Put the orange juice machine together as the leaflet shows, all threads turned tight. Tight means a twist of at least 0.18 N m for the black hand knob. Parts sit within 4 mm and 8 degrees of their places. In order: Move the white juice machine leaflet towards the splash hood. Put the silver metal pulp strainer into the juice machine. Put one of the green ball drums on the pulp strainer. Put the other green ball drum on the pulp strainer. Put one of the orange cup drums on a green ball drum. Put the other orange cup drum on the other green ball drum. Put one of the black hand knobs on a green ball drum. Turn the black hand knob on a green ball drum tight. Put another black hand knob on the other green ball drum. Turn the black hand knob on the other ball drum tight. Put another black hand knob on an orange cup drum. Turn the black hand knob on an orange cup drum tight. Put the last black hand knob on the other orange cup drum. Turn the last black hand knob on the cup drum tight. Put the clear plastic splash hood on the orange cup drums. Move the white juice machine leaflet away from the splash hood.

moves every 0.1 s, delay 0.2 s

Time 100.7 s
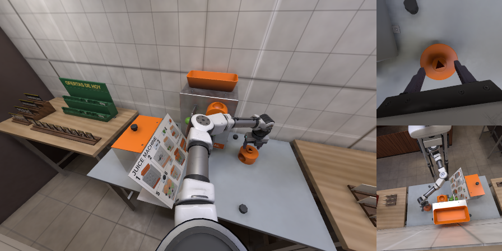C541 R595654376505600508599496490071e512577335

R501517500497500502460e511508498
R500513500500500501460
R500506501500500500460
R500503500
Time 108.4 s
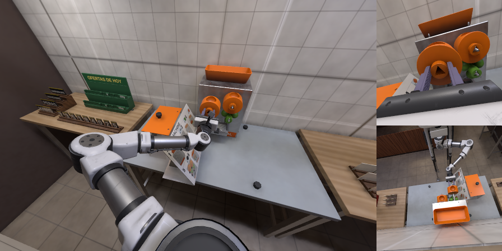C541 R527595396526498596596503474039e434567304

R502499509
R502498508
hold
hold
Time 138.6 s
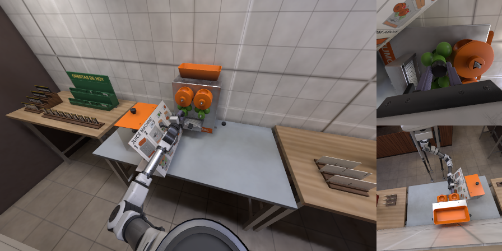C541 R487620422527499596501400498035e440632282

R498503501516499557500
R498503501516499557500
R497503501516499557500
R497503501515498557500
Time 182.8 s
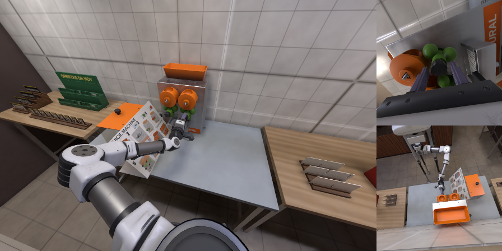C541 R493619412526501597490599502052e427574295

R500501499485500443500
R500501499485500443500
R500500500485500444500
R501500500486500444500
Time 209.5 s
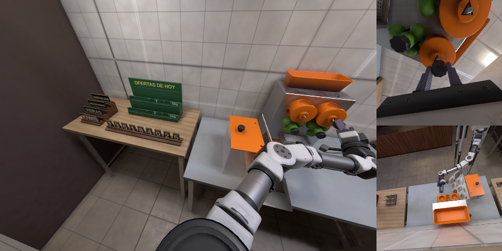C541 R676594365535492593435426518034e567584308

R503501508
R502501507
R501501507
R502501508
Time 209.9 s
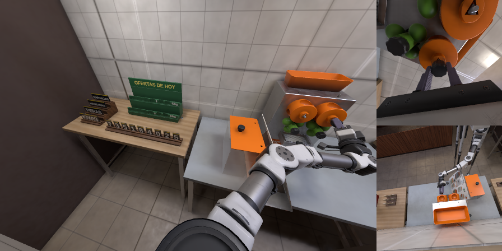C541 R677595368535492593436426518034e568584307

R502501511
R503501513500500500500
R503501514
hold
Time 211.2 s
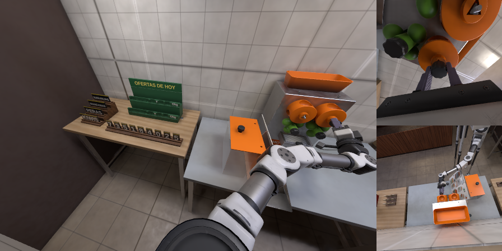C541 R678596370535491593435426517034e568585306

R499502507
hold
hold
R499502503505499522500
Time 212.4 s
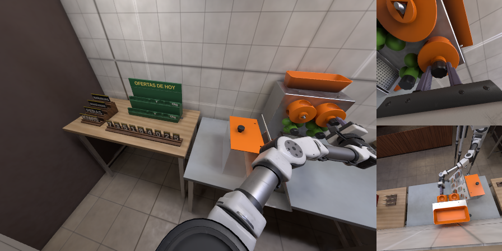C541 R678596372537504593535407490034e568575307

R498500504515499555500
R499500504515499555500
R499500504515499556500
R499500504515500556500
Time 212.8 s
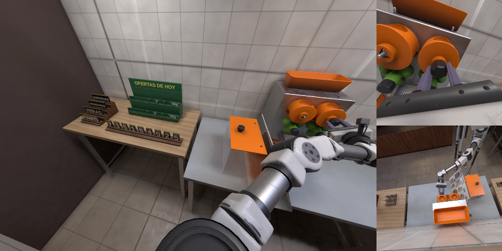C541 R678596372529512595592471475034e574571300

R499500504516500555500
R499500504516500555500
R500500504515500552518
R500500504510500537500
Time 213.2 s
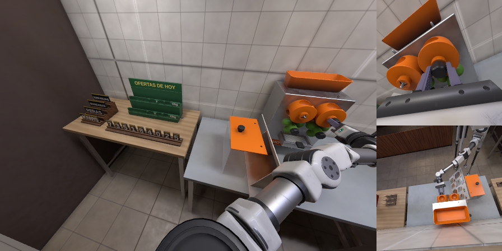C541 R678596372521512597588541476034e579574293

R500500503506501520500
R500500503503501508500
hold
hold
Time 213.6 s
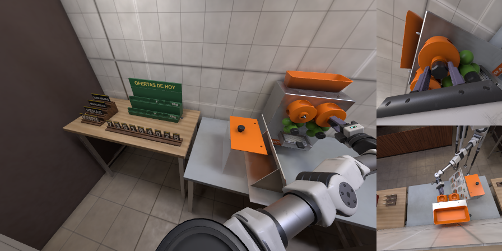C541 R677596372516507599553583486052e583581284

hold
hold
hold
R500500500
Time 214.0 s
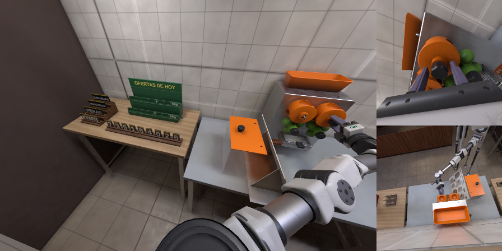C541 R677596372516507599553584486052e584581284

hold
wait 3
R502499499503504499500
R502499499505508499500
R500499500504508494500e479485535
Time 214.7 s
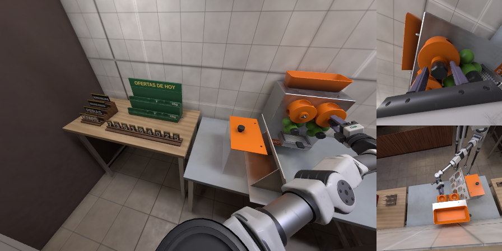C541 R677596372516506598553584486052e582579287

R500500499498505476500
R501500499491502458500
R501500500487501450500
R499500501486500448500
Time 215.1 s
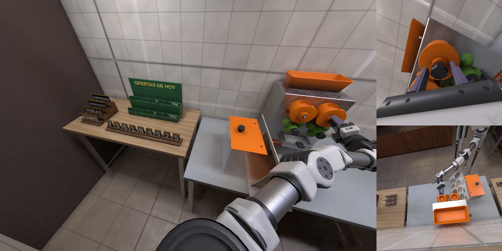C541 R678595372526500597569570482052e577576296

R499499501486500447500
R500500500486500447500
R500500499486500448500
R500500500486500448500e498505501
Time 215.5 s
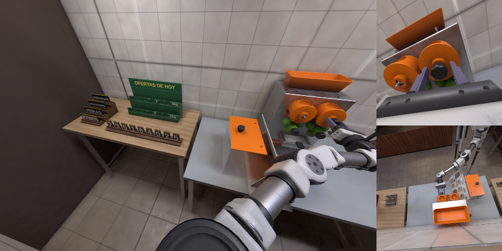C541 R678595372526500597597501474052e576579298

R500500500486500448500
R500500500486500448500
R500500500485500448500
R500500500486500447500
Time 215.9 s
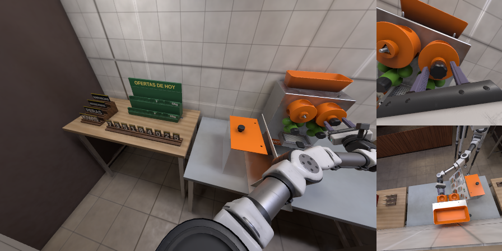C541 R678595372526500597570431481052e575582298

R500500500486500447500e499505500
R500500500486500448500
R500500500486500448500
R500501500486500448500
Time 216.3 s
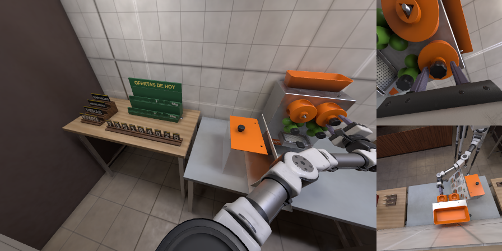C541 R678595372526500597512401496052e575584298

R500500500486500448500
R500500500486500448500e498505500
R500500500486500447500
R500499500487500451475
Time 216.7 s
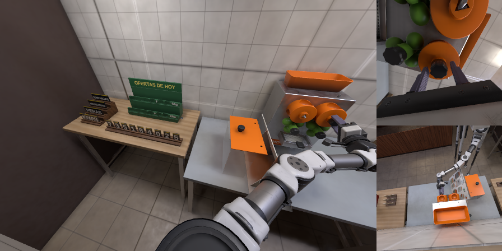C541 R678595372525500597442420515052e574587298

R500500499491500467500
R500500499496500483500
R500500500
hold
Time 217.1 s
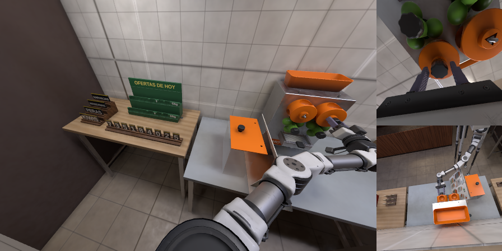C541 R678595372525500597406476525047e574589298

R501501500500501500500
hold
hold
R501501500500500500490
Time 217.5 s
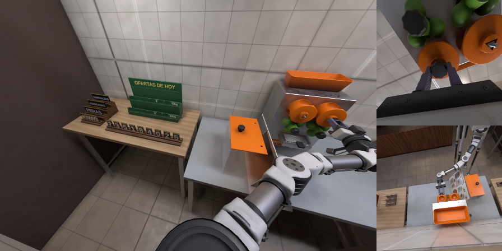C541 R678595372526499597405480525035e574589299

hold
hold
R501501500505500521500
R501501499511500542500e500492501
R501501499514500552500
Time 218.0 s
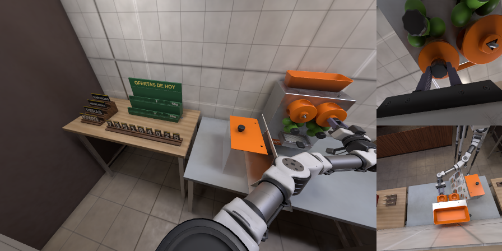C541 R678595372525499597405480525035e574589298

R501502499514500553500
R500502500514500553500
R500502500514500553500
R500502500514500552500
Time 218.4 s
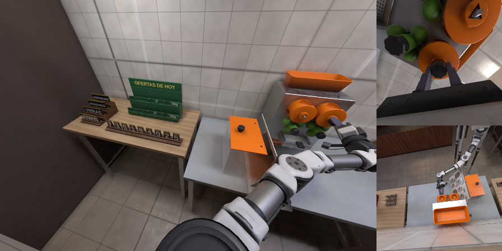C541 R678595372526499597446417514035e574586299

R500501499514499552500e501489498
R500501499514499553500
R499501499514499553500
R499501500514500552500
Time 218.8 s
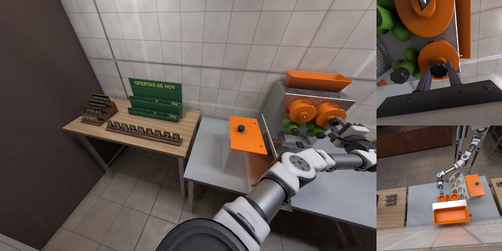C541 R678596372526499597517402495035e575583298

R499500500514500552500
R499500499514499552500
R499500499514499553500
R500499499514500553500e501490499
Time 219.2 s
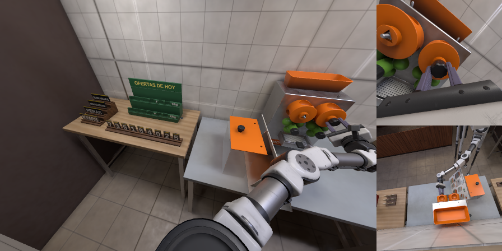C541 R678596372526500597579442478035e575581299

R500499499514500552500
R500499499514500552500
R500498499514500552500
R501498499515500553500
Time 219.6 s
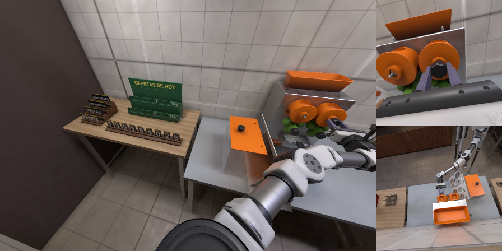C541 R678596372526500597596506474035e575578298

R501498499514500550518
R502498499510500535500
R502498499505500518500
Re501495498
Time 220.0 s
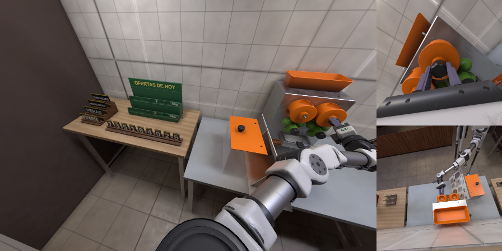C541 R677595372525500597560578484036e576576297

hold
R499500500500500500500
hold
R500500500
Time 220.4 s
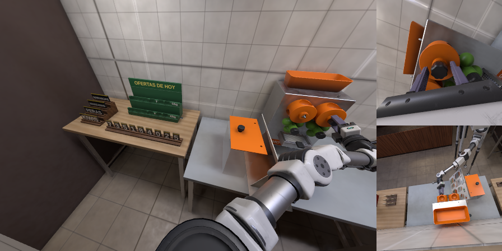C541 R678595372525500597553584486053e577575296

hold
hold
hold
R500500500495500479500
R499500500489500459500
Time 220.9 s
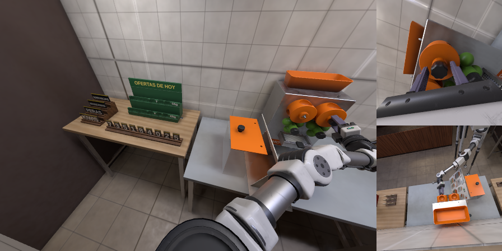C541 R678595372525500597553584486053e577575296

R499501500486500449500e497504505
R499501501486500448500
R499501499486500448500
R499501500486500448500e496505504
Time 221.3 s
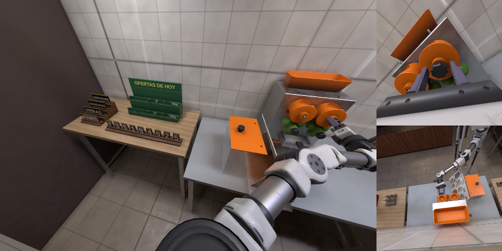C541 R678596372526500597592532476053e576578298

R500500500486500448500
R500499500486500447500
R500499500486500447500
R500500500486500448500e500506501
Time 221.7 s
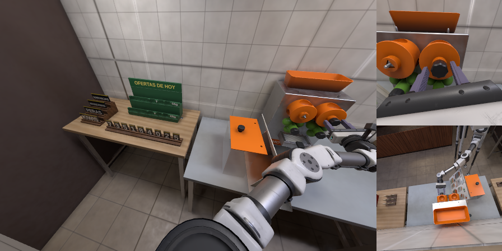C541 R677595372526500597591466476053e575579299

R501500499486500448500
R501500499486500448500
R500500499486500448500
R500499500486500448500
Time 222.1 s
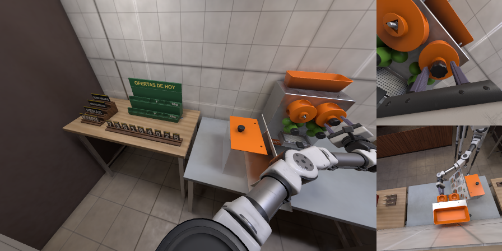C541 R678596371526500597542410489053e574582299

R500500500486500448500e500505500
R500500500487500451475
R500499499491500465500
R500500500495500482500
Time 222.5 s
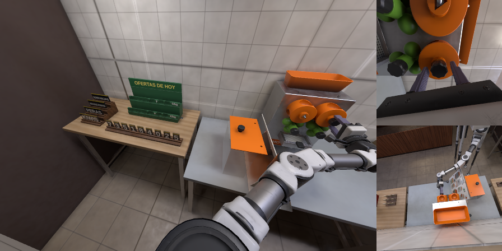C541 R678595371526500597470405508053e574585300

R500500500498500494500
hold
hold
hold
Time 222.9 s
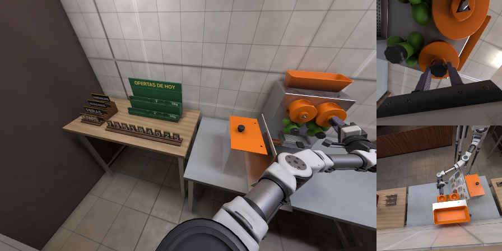C541 R678595371526500597447416514036e574587300

hold
R500500500506500520500
R500500500511500541500
R500501500514500552500
R500501500515500552500
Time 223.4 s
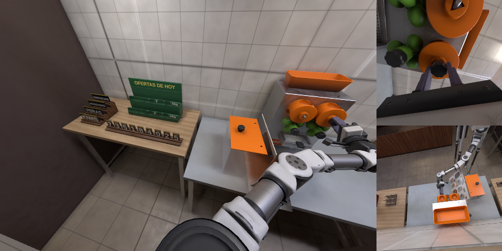C541 R678595371526500597464407510036e574586299

R499501500514500552500e502490500
R499501500514500552500
R499501500514500552500
R499501500514500552500
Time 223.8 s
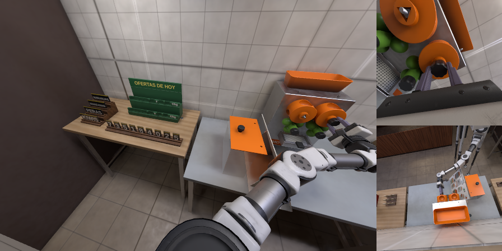C541 R677596371526500597545411488036e574583299

R499501500514500552500
R498501500514500552500e502491500
R498501500514500552500
R498501500514500552500
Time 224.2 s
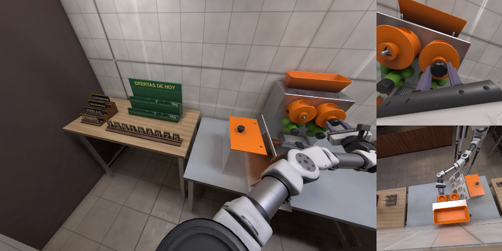C541 R677597371526500597592468475036e574581299

R498501500514500552500
R498501500514500552500
R498501500514500553500
R498501500514499550517
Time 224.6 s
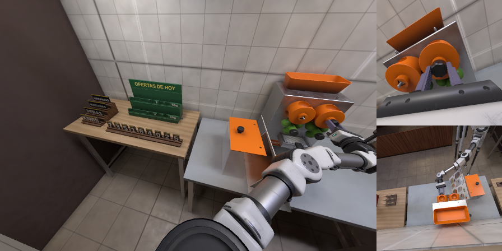C541 R677598371526500597587543477036e575579299

R498501500510499535500
R498501500505500518500
R498501500501500507500
hold
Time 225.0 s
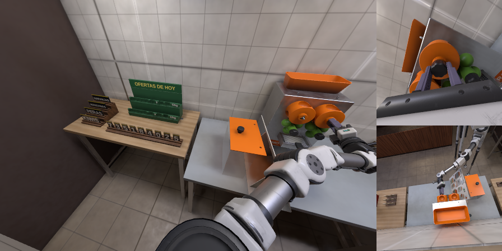C541 R677598372526499597555582486041e575578298

hold
hold
hold
hold
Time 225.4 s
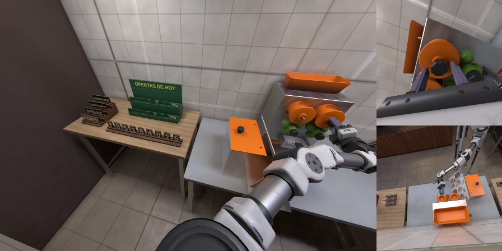C541 R677598371526500597552584486053e575577299

R501500500494500479500
R501500500489500458500
R501500500486500448500
R501500500486500448500
R500499500486500448500
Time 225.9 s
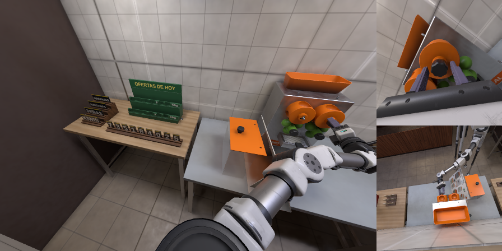C541 R677598371526500597579557479053e575580299

R500500500486500448500e499505501
R500500500486500448500
R501500499486500448500
R500501500486500448500
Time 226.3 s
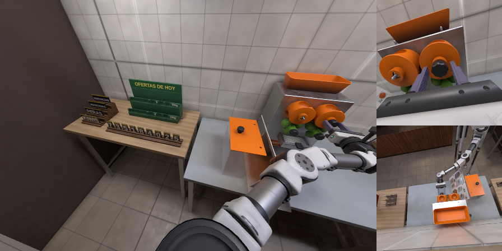C541 R677598371526500597596494474053e574582299

R500499500486500448500
R500500500486500448500
R500499500486500448500e500506500
R500500500486500448500
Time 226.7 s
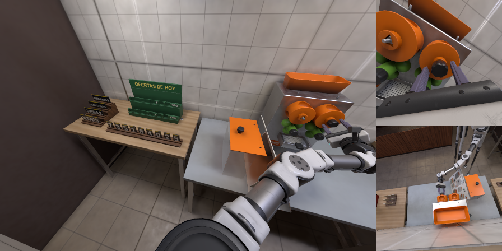C541 R677598371526500597565426483053e574586300

R500499500486500448500
R500500500486500448500
R500500500487500451475e500505499
R500500500491500465500
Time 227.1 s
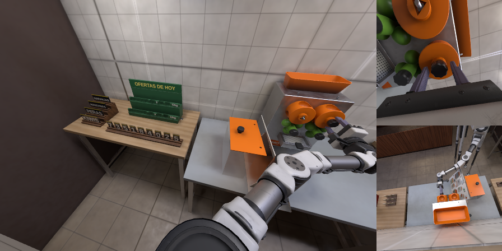C541 R677598371526500597488401503053e573589299

R500500500495500482500
R500500500498500493500
hold
hold
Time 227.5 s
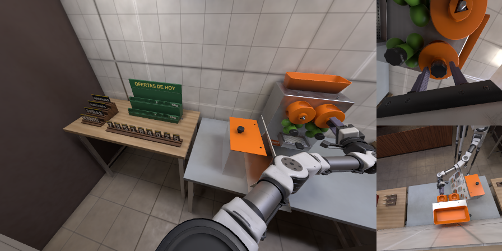C541 R677598371526500597448416514037e573590299

hold
hold
R500500500506500521500
R500500500511500542500
R500500500514500552500
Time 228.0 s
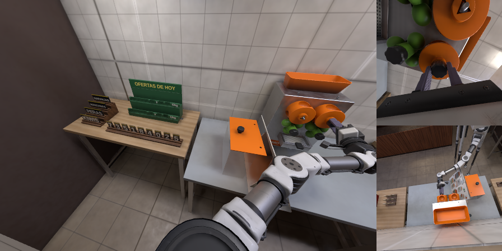C541 R677598371526500597456411512036e573590299

R500500500514500552500
R500500500514500552500e501490501
R500500500514500552500
R500500500514500552500
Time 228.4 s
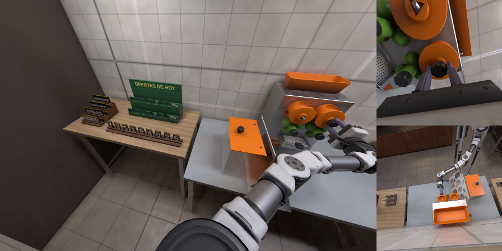C541 R677597371526500597528404492036e574587300

R500500500514500552500
R500501499514500552500
R500501499514500552500
R500501499514500552500e501490499
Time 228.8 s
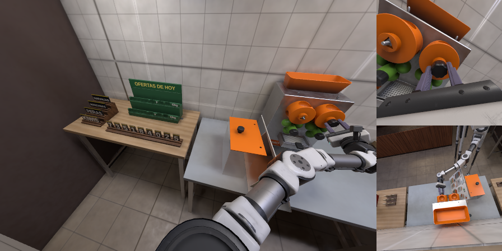C541 R677597371526500597579443478036e574584300

R500501499514499552500
R499501499514499552500
R499501499514500553500
R499501499514500553500
